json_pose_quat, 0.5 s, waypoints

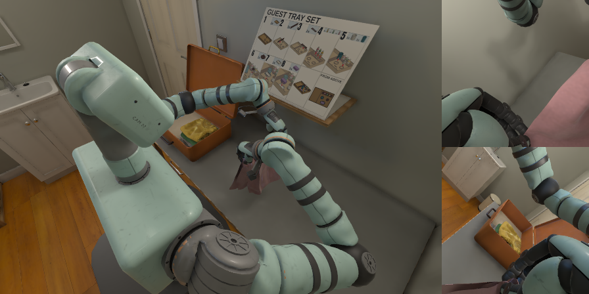R 323 -7 303, 8 16 -98, 11 98 17, 0, tips 13 35 103, 18 47 105, 3 47 104. L 476 -20 302, 6 -14 -99, -3 99 -14, 0, tips 14 -35 102, 18 -47 105, 4 -47 105. Base. Camera 4 -319 836, 41 56 -72, 76 -64 -7
{"right": {"position": [0.323, -0.007, 0.303], "rotation": [0.033, 0.058, 0.994, 0.084], "gripper": 0.000, "thumb": [0.013, 0.035, 0.103], "index": [0.018, 0.047, 0.105], "middle": [0.003, 0.047, 0.104]}, "left": {"position": [0.476, -0.020, 0.302], "rotation": [0.031, -0.015, 0.997, -0.069], "gripper": 0.000, "thumb": [0.014, -0.035, 0.102], "index": [0.018, -0.047, 0.105], "middle": [0.004, -0.047, 0.105]}, "base": [0.000, 0.000, 0.000]}

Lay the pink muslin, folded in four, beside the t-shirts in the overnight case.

{"right": {"position": [0.352, 0.012, 0.332], "rotation": [0.040, 0.084, 0.992, 0.089], "gripper": 0.001, "thumb": [0.014, 0.039, 0.101], "index": [0.018, 0.042, 0.103], "middle": [0.004, 0.046, 0.104]}, "left": {"position": [0.504, -0.010, 0.331], "rotation": [0.050, 0.004, 0.996, -0.070], "thumb": [0.014, -0.049, 0.097], "index": [0.017, -0.035, 0.100], "middle": [0.004, -0.041, 0.102]}}
